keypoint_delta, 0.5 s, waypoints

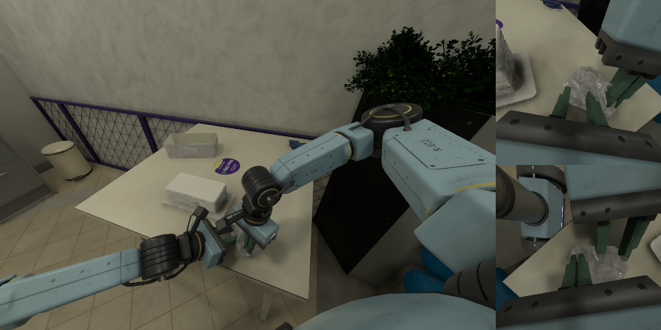R 4 451 229, -12 99 -10, -70 -1 71, 2. L -38 456 271, 69 50 53, 62 -2 -78, 29. Camera 474, 0 60 80, 100 0 0

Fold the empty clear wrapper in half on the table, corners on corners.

R500500500512500487487500513 L500499500500502500500502500
